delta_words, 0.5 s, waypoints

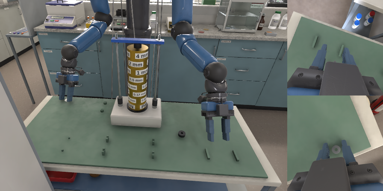R -373 522 745, -13 91 -40, -95 0 32, 35. L 268 464 445, 6 82 -57, -100 0 -10, 44. Base. Camera 547, 1 56 83, 100 -2 0

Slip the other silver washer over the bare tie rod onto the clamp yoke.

R right 1 up 10 near 2 tipaway 0 close 35 L right 1 away 8 open 4 B500500500
